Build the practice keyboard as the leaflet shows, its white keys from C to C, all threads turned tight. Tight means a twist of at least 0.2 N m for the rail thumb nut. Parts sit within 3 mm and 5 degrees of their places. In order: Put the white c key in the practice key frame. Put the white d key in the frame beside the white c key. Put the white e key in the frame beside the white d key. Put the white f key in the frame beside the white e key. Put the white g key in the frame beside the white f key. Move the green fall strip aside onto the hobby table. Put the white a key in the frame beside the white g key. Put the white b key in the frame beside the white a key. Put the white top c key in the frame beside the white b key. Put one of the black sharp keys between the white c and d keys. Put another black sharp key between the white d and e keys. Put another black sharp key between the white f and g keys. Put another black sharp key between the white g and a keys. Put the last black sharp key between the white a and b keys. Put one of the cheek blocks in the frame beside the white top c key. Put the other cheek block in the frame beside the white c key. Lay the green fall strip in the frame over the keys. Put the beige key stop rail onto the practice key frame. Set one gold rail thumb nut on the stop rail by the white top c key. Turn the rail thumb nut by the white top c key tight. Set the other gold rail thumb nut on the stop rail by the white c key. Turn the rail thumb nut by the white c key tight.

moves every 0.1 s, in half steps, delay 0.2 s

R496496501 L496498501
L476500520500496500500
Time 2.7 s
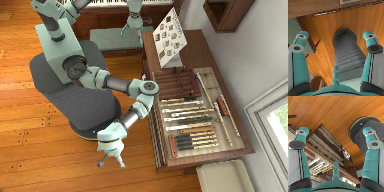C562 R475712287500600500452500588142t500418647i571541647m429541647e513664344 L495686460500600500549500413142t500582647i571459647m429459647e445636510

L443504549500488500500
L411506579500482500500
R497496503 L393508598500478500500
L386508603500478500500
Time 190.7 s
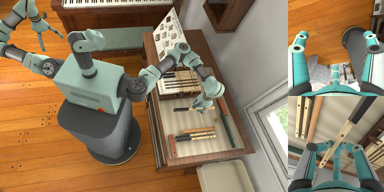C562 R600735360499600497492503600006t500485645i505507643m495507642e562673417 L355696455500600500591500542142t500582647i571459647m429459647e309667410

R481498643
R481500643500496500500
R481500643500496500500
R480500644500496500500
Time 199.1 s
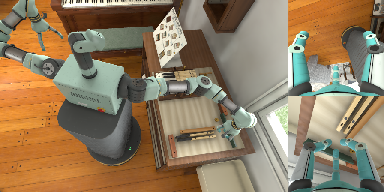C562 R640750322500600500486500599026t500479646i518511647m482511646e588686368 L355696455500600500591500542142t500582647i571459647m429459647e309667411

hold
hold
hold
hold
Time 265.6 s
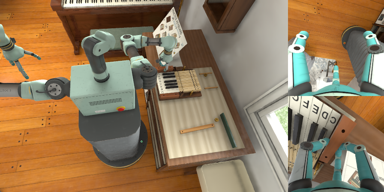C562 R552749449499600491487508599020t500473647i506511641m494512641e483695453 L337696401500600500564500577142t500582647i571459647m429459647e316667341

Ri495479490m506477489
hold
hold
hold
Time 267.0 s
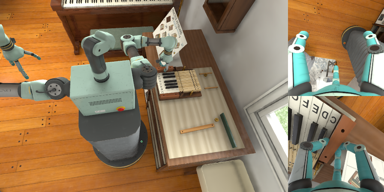C562 R552749449499600492487508599019t500472647i507510641m494510641e483695453 L337696401500600500564500577142t500582647i571459647m429459647e316667341

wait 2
R502500499i497480493m504478491
R502504499
R502506499
R502508499
R502510499
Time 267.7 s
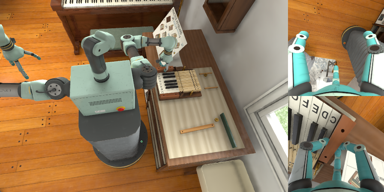C562 R552750449499600492487508599019t500472647i507510641m494510641e483695453 L337696401500600500564500577142t500582647i571459647m429459647e316667341

R502512499
R502514499
R502514499500498500500i498479493m503478492
R502510499
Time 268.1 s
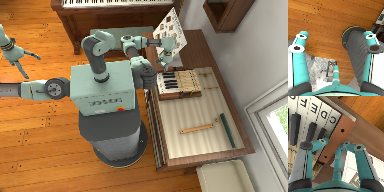C562 R552752449499600492487508599019t500472647i507510641m494510641e483697452 L337696401500600500564500577142t500582647i571459647m429459647e316667341

Re496504498
hold
hold
hold
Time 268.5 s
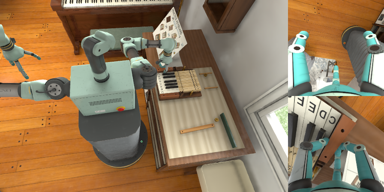C562 R552753449499600491486508599019t500472647i507510641m494510641e483698452 L337696401500600500564500577142t500582647i571459647m429459647e316667341

Rt500526488i496486494m504485493
Rt500509497i499496498m502495498
Rt500499500i501500500m499500500
Rt500498500i502501500m498501500
Rt500497499i503501500m497501500
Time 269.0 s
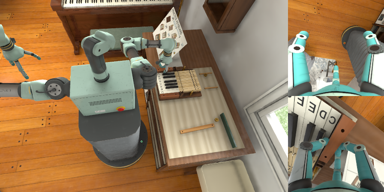C562 R552754449499600491486508599020t500471647i507510641m494510641e483698452 L337696401500600500564500577142t500582647i571459647m429459647e316667341

Rt500497499i504502500m496502500
Rt500495500i514505504m485505504
Rt500499500i515504504m484504504
Rt500502500i513503504m486503504
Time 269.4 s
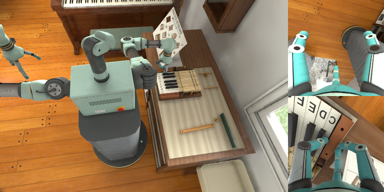C562 R552753449499600492486508599026t500467646i510512641m491512641e483698452 L337696401500600500564500577142t500582647i571459647m429459647e316667341

Ri508501502m492501502
hold
Ri503501501m497501501
hold
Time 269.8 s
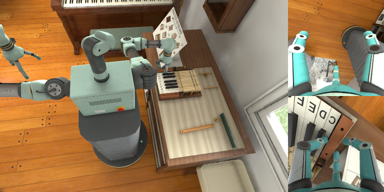C562 R552753449499600491486508599046t500467647i525516646m475516646e483698452 L337696401500600500564500577142t500582647i571459647m429459647e316667341

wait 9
R504456495
R512418488500498500500t500504500i497498500m503498500
R534404463502488499500t500511500i491494500m510494500
R557424435500476500500t500507498i491495497m509494497
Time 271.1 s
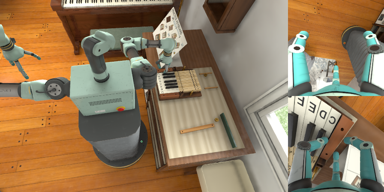C562 R552753449499600491486508599049t500467647i528516646m472516647e483698452 L337696401500600500564500577142t500582647i571459647m429459647e316667341

R579456410501466502500t500502500i498499500m502499500e589436535
R591480396501462502500t500501500i499499500m502499500e608452533
R597492390503460501500t500512496i487492494m513492494
R596496388502458499500t500502501i499499501m501499501
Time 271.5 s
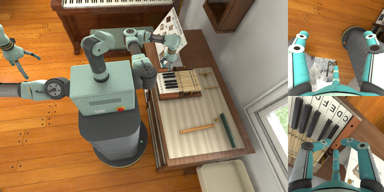C562 R559740442500600492477508597031t500476646i520512645m480511645e490685457 L337696401501600500564500577142t500582647i571459647m429459647e316667341

R596498388502458499500t500503499i495497498m505497498
R596498388500458500500t500510496i488493494m513493494
R596498388501458502500t500502500i498499500m502499500
R599498389501458502500t500505499i494497498m506497498
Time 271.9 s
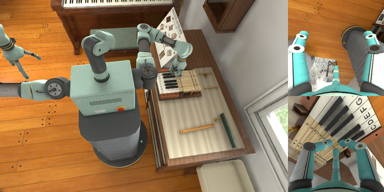C562 R575739423502600494454506588019t500481645i515508644m486508644e517678461 L337696401501600500564500577142t500582647i571459647m429459647e316667341

R598500387501458502500t500492503i510506505m489506505
R598500387502458499500t500493503
R596500388502458499500
R596502388502458499500t500498501
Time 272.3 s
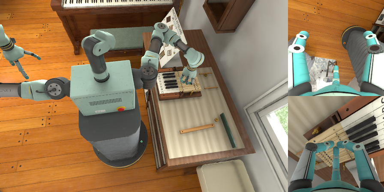C562 R590739406502600495435505576015t500483645i512507644m488507644e543673456 L337696401501600500564500577142t500582647i571459647m429459647e316667341

R596506388501458502500
R596510388501458502500
R596512388501458502500
R594514389503458501500
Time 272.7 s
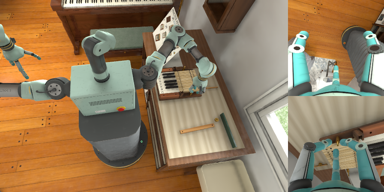C562 R603740391503600497421504562026t500479647i518510646m482510646e561671448 L337696401500600500564500577142t500582647i571459647m429459647e316667341

R594516389502458499500
R594516389502458499500
R595518391500458500500
R596516388500458500500
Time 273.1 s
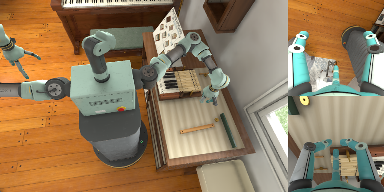C562 R618742374502600498409502542026t500479647i518510646m482510646e580670432 L337696401500600500564500577142t500582647i571459647m429459647e316667341

R596518388500460500500
R594516389501460502500
R594516389501460502500
R593516390500460500500
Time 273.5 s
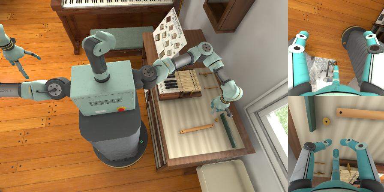C562 R633745357501600499402501521026t500479647i518510646m482510646e594670413 L337696401500600500564500577142t500582647i571459647m429459647e316667341

R588516398500462500500
R578514409502466499500
R560510429502472499500
R542506449501480497500
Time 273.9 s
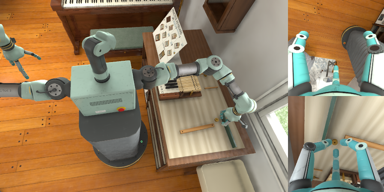C562 R647748340500600500400500500026t500479647i518510646m482510646e602672391 L338696401500600500564500577142t500582647i571459647m429459647e316667341

R523502472
R511498487499496498500
hold
hold
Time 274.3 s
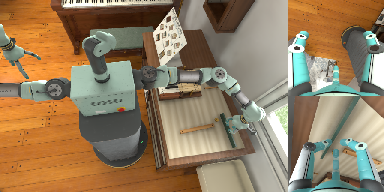C562 R655750331500600500401500487026t500479647i518510646m482510646e605674375 L338696401500600500564500577142t500582647i571459647m429459647e316667342

hold
hold
hold
hold
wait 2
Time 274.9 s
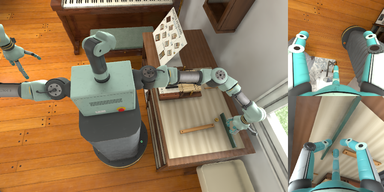C562 R656750330500600500401500486026t500479647i518510646m482510646e605674375 L338696401500600500564500577142t500582647i571459647m429459647e316667342

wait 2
R500528500
R502554503
R502566503
R501556502
R500534500
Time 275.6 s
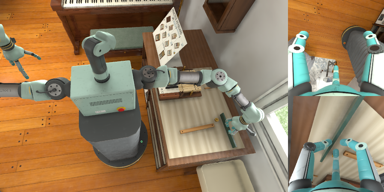C562 R656754330500600500401500487026t500479647i518510646m482510646e605674374 L337696401500600500564500577142t500582647i571459647m429459647e316667342

R499518498
hold
hold
hold
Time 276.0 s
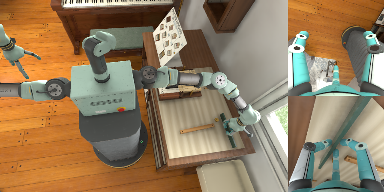C562 R656761331500600500401500486026t500479647i518510646m482510646e605676371 L338696401500600500564500577142t500582647i571459647m429459647e316667342

Rt500504500i498499500m503498500
Rt500505500i497498500m504498500
Rt500505500
Rt500505500i497498500m504498500
Rt500505500i497498500m504498500
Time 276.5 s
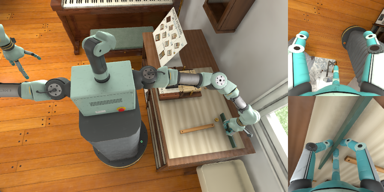C562 R656761331500600500401500486020t500483647i516509646m485509646e605677371 L338696401500600500564500577142t500582647i571459647m429459647e316667342

Rt500500499i497498500m504497500
Rt500499499i501500500m504497500
Rm505496499
Rm505496499
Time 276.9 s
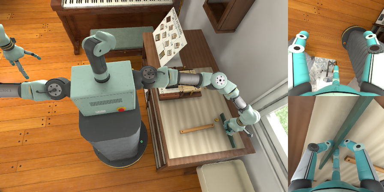C562 R656761331500600500401500486015t500484647i514508647m488508647e605676371 L337696401500600500564500577142t500582647i571459647m429459647e316667342

Rm505496499
Rm505496499
Rm505496499
Rt500507497i493496497m507495495
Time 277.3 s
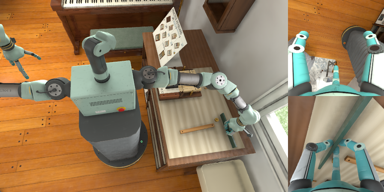C562 R656761331500600500401500486015t500483647i516509646m492506647e605677371 L338696401500600500564500577142t500582647i571459647m429459647e316667342

Rt500517491i480489488m519488485
Rt500526485i471484479m528482474
Rt500526484i474485479m527481474
R499496498
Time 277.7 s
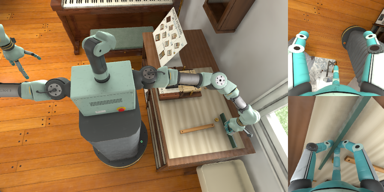C562 R656761331500600500401500486005t500485646i509505643m497506645e605677371 L338696401500600500564500577142t500582647i571459647m429459647e316667342

R499488498
R499476498
R499448498
R499418498
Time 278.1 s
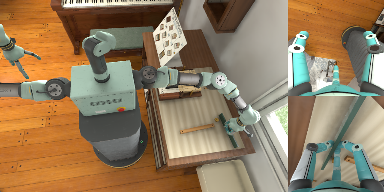C562 R656760331500600500401500487004t500486646i508505643m498506644e605676371 L338696401500600500564500577142t500582647i571459647m429459647e316667342

R499394498
R500382500
R499378498
R500382500
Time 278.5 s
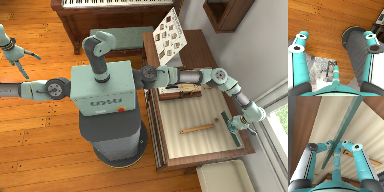C562 R656748331500600500401500486004t500486646i508505643m499506644e605674375 L338696401500600500564500577142t500582647i571459647m429459647e316667342

R499412498
hold
hold
R499492498
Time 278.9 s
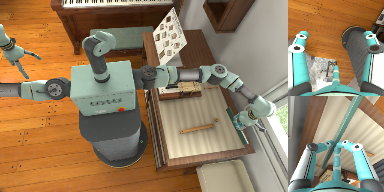C562 R656732331500600500401500486004t500486646i508505643m499506644e604671378 L337696401500600500564500577142t500582647i571459647m429459647e316667342

hold
hold
R469498530
R441498561
R416498593500502500500
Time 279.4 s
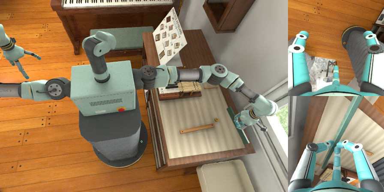C562 R656731331500600500401500486004t500486646i508505643m499506644e604671378 L338696401500600500564500577142t500582647i571459647m429459647e316667342

R404496605500504500500
R402496608e448514646
R401496607
R402498604501504502500
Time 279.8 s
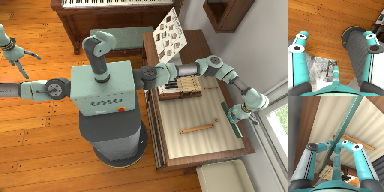C562 R647731342501600500401501487004t500486646i508505643m499506644e601672395 L338696401500600500564500577142t500582647i571459647m429459647e316667342

R402498604
R401498607501504502500
R401496607500504500500
R401498607
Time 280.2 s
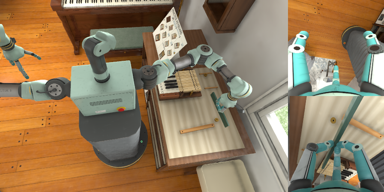C562 R632731359501600500401501489004t500486646i508505643m499506644e592673416 L338696401500600500564500577142t500582647i571459647m429459647e316667342

R401498607500504500500
R403498606
R403498606501504502500e384510591
R403498606
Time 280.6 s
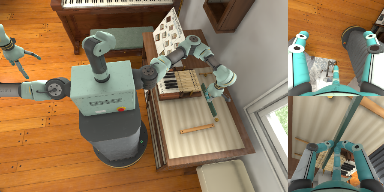C562 R617731376502600499400502491004t500486646i508505643m499506644e578674434 L337696401500600500564500577142t500582647i571459647m429459647e316667342

R402498604501504502500
R404498605
R404498605502504499500
R404498605
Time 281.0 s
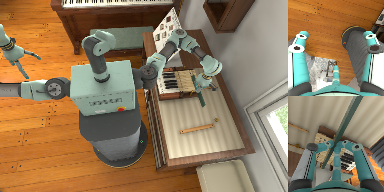C562 R602731393502600500400502493004t500486646i508505643m499506644e559675449 L337696401500600500564500577142t500582647i571459647m429459647e316667341

R404500605502504499500
R408508600
R418520589
R441542561501502502500
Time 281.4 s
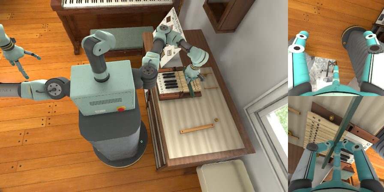C562 R587730410503600500400503495004t500486646i508505643m499506644e536678458 L337696401500600500564500577142t500582647i571459647m429459647e316667341

R467558534
R487552513e467566492
R498534504e487542494
Re493522497
